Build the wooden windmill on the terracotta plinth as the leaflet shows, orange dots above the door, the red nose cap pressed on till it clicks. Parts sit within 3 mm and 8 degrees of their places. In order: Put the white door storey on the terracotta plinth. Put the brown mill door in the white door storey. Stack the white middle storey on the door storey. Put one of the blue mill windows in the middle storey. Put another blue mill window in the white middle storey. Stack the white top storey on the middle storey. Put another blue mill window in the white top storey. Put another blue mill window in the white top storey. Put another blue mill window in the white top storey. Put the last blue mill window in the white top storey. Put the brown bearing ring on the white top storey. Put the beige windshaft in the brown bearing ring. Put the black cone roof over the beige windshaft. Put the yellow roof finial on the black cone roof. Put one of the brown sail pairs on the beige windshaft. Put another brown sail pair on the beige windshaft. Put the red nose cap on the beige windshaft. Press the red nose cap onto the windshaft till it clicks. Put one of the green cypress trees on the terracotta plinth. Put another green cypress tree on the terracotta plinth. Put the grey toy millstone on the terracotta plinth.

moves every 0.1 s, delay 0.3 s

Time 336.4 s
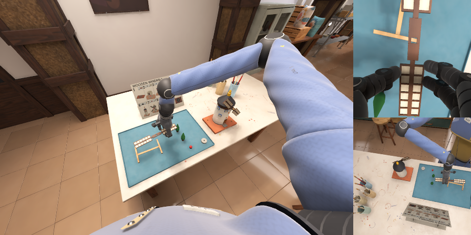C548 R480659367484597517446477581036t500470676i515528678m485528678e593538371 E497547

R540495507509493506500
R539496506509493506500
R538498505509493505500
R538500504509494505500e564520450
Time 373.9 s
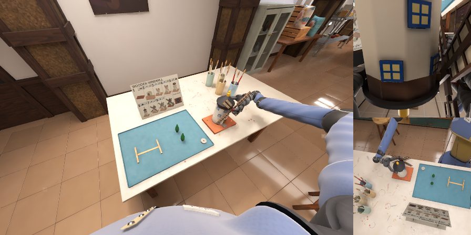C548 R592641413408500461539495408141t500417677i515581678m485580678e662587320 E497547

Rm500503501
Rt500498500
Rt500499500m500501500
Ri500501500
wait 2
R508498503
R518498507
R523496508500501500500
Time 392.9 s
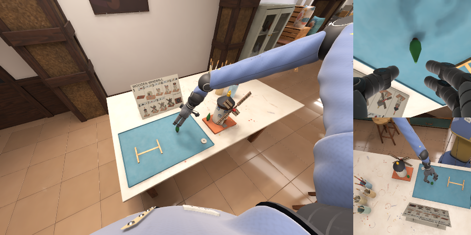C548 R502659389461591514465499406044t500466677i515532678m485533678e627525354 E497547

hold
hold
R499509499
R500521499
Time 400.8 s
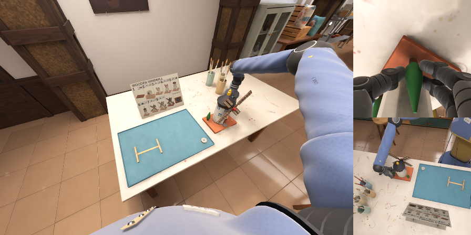C548 R603673435481593468584499446020t500479677i515521678m485521678e620543360 E497547

R499503498
R499502498
hold
hold
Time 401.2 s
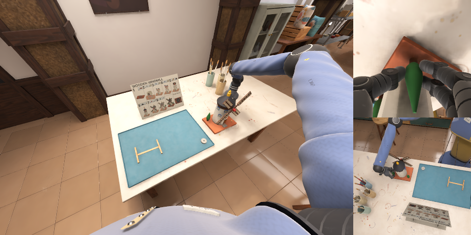C548 R603676436481593468584499446020t500479677i515521678m485521678e619545361 E497547

hold
Rt500507498i500495499m500493498
Rt500491504i500510503m500512504
Rt500461508i500535507m500531506
Rt500443504i500558503m500553504
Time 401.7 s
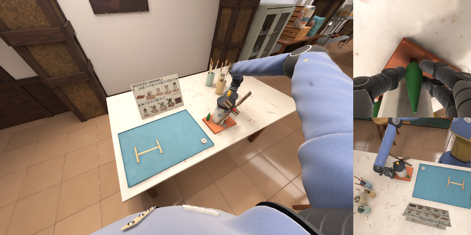C548 R603677436481593468584499446020t500479677i515521678m485521678e619546361 E497547

Rt500444498i500549501m500549499
Rt500464494i500532496m500534496
Rt500481494i500520494m500524493
Rt500490496
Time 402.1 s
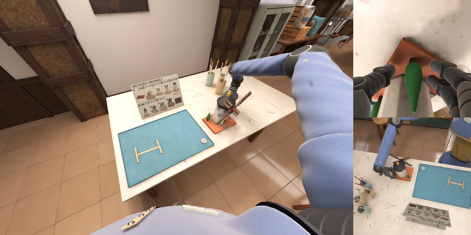C548 R603677436481593468584499446080t500447685i515551685m485548685e619546361 E497547

Rt500493497i500509497m500510497
R500493500m500504499
R502483503t500499499
R503471506501501500500t500501500
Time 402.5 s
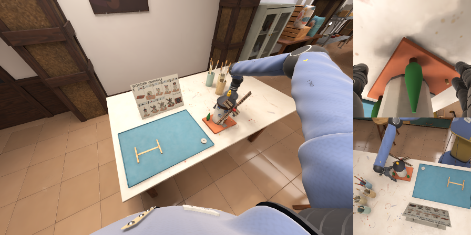C548 R603677436481593468584499446152t500410678i515587679m485587679e619546361 E497547

R502461507502502500500
R500455505503503500500t500509500i500491500m500491500
R497453504504503500500t500513500i500488500m500488500
R495453501505504501500t500512500i500489500m500489500
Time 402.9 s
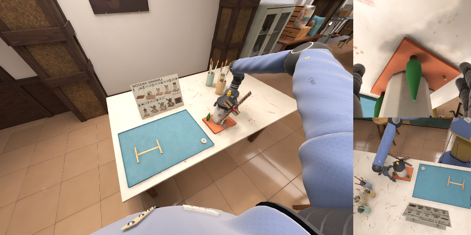C548 R604671437480593469584499445152t500407676i515591678m485591678e619542360 E497547

R493453499505506501500t500509500i500489500m500489500
R493453497505506501500t500507500i500489500m500489500
R491453495504506501500t500507500i500489500m500489500
R489453492504507501500t500506500i500489500m500489500
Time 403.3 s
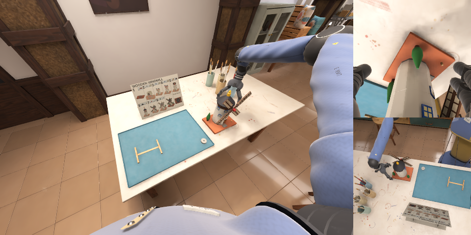C548 R603652440479595476581503441138t500419677i515579678m485579678e627529354 E497547

R488454490503508501500t500506500i500489500m500489500e521481480
R488456486502509501500t500507500i500489500m500489500e520483480
R486458482502510501500t500508500i500489500m500489500e520486480
R485462477500510500500t500509500i500489500m500489500
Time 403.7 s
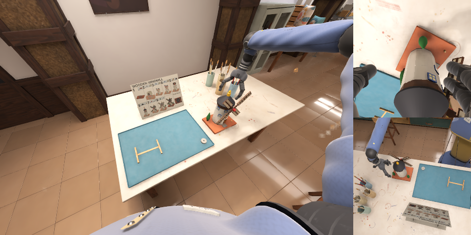C548 R599632439476596485574508434117t500428677i515567678m485567678e639519344 E497547

R484464473499510500500t500509499i500489498m500488498
R482469469498511500500t500509499i500488493m500488493e515488480
R481474465497512500500t500509500i500488488m500488488e514486479
R479479462496512500500t500509500i500487484m500487484e513491482
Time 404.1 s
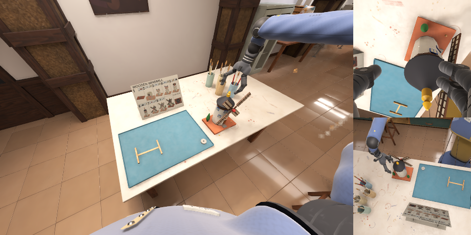C548 R595618433474596491565511425098t500435677i515556678m485555678e649513333 E497547

R477486461495511500500t500511495i500496493m500496493e514500484
R476492460495511501500t500512490i500496493m500497493e514505486
R475498460495510501500t500512486i500498497m500498497
R474502461496510501500t500511491i500499499m500500499
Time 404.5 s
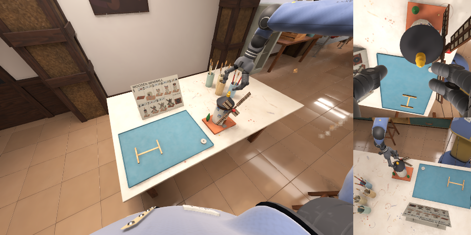C548 R586604418473596494549508413068t500447676i515538667m485537667e657508323 E497547

R472507462497509501500t500505501i500497498m500497498
R472511465498508502500t500499500i500499499m500499499
R471516466498508503500t500501495i500499499
R472521468499508503500t500501495i500499500m500499500
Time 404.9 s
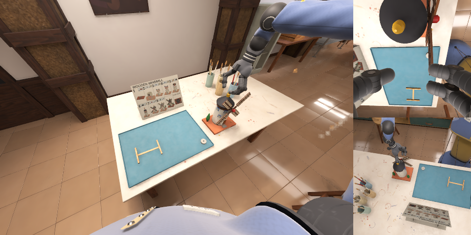C547 R577603403472596493536504407050t500461665i515534661m485534661e663510316 E497547

R472524470500508503500t500502498i500497499m500497499
R474527473500508504500t500500499i500501500m500501500
R475530475501509504500t500501498i500501500m500501500
R477533477501510504500
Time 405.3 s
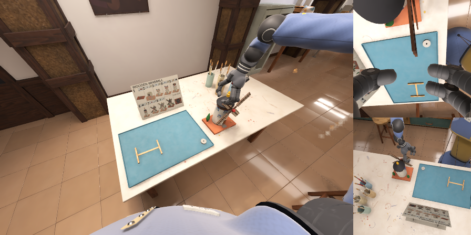C547 R564611386469595495522502402046t500465661i515533660m485533660e668517313 E497547

R479536479501511505500
R482539482501512505500
R486542485501513505500e510526492
R490543487501514505500e509527491
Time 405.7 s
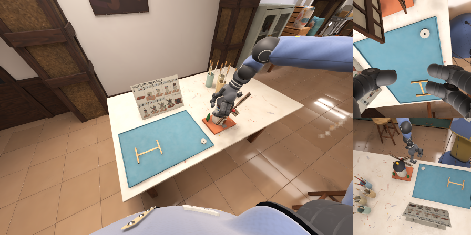C547 R553624376464593501508504400045t500465659i515532660m485533660e671526312 E497547

R493543489501515506500e509529489
R495544491500515506500
R498543493500515506500
R500543495500515506500
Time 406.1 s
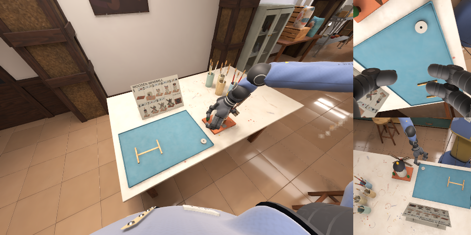C547 R547641370459591509488505401045t500466659i515533660m485533660e674536310 E497547

R501544496500515506500
R502544496500514506500e508525488
R503544497500514506500
R504539499500512505500
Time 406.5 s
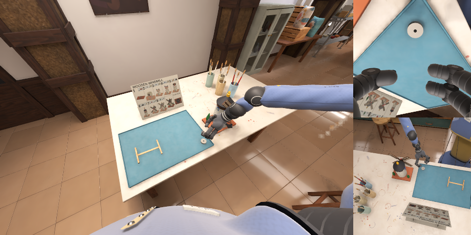C547 R545660367455587518465502406045t500466659i515533660m485533660e677548307 E497547

R504531499500508503500
R502519499500504502500
R500508499
hold
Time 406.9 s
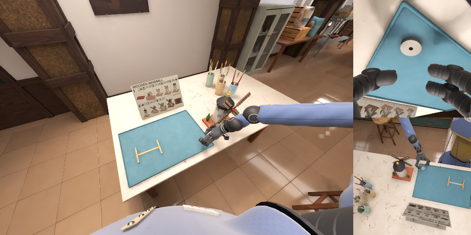C547 R546678367452584526447497415045t500466659i515533660m485533660e678559304 E497547

hold
hold
hold
hold
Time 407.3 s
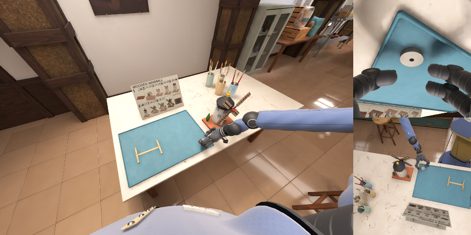C547 R546683367451583528445495417045t500466659i515533660m485533660e678562304 E497547

R500500500
hold
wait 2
R498505499
R498512499501500500500
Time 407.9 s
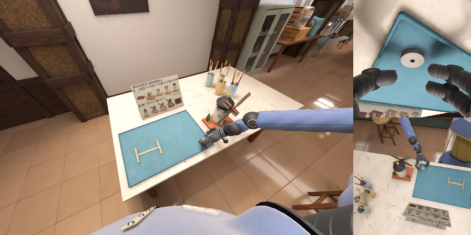C547 R547683367451583528445495417045t500466659i515533660m485533660e678562304 E497547

R498513500
R499510500e499503502
R500505499
hold
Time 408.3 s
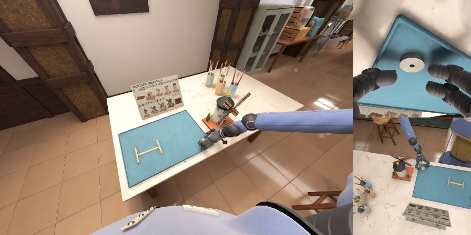C547 R546687367451583528445496417045t500466659i515533660m485533660e678564305 E497547

hold
Rt500506500i500496500m500496500
Ri500495500m500495500
Rt500506500
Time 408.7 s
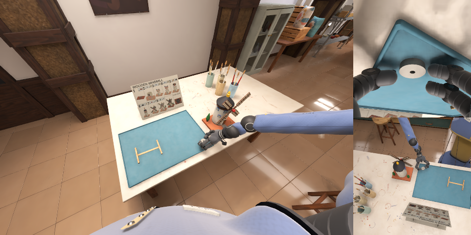C547 R546690367451583528445496417045t500466659i515533660m485533660e677565305 E497547

Rt500504499i500495500m500495500
Ri500495500m500495500
Rt500498499i500501500
Rt500497500i500501500m500495501
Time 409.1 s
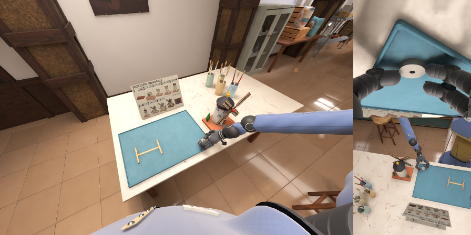C547 R546689367451583529445496417035t500471659i515529660m485528660e677565305 E497547

Rm500496501
Rm500495500
Rm500495500
Rm500495500
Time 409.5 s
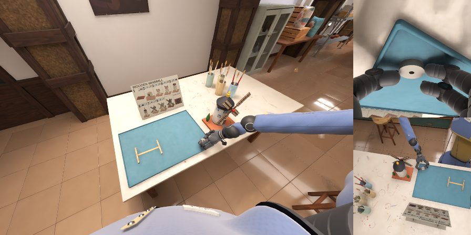C547 R546689367451583529445496417033t500470658i515528660m485523660e677565305 E497547

Rm500495500
Rm500495500
Rm500495500
Rm500495500
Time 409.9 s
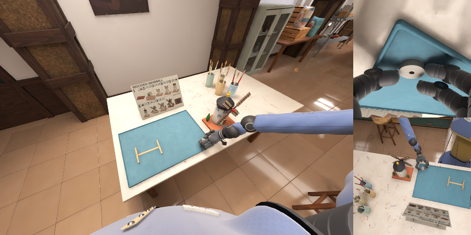C547 R546689367451583529445496417031t500469659i515528660m485518660e677565305 E497547

Rm500495500
Rm500495500
Rt500504499i500499499m500499499
Rt500507498i500496499m500498498
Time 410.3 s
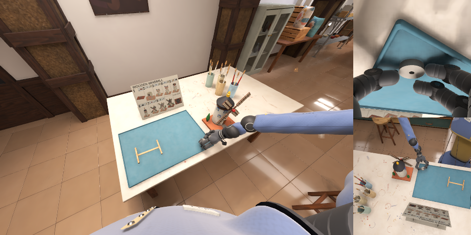C547 R546689367451583529445496417029t500469659i515528660m485512660e677565305 E497547

Rt500508500i500495500m500498500
Rt500502501i500499501
Rt500502499i500499499m500499500
Rt500504498i500497498m500498499
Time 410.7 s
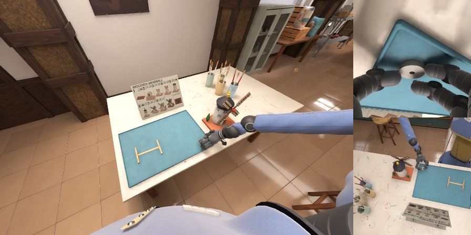C547 R546689367451583529445496417022t500473658i515527660m485509659e677565305 E497547

Rt500506497i500495498m500497498
Ri500495498m500498498
Rt500507497i500492497m500496498
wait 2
R499485499t500507497m500499500
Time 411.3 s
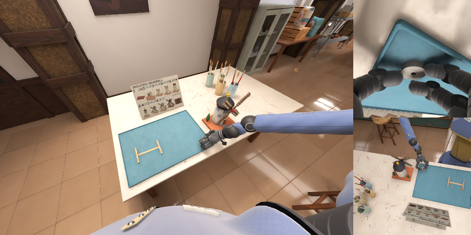C547 R546689367451583528445496417019t500475658i515528660m485505658e677565305 E497547

R501470498500500501500
R510463495
R522464493500499501500
R535470493500498502500e524485451
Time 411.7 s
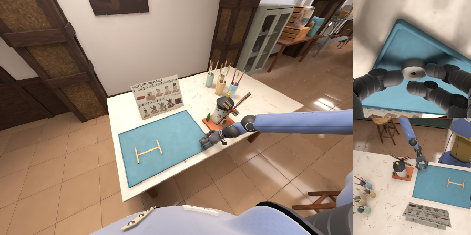C547 R546687367451583529445496417018t500475659i515528660m485503657e678564305 E497547

R546478495e524488445
R551486502502499500500e519493448
R552493509503499499500
R552498516503500499500
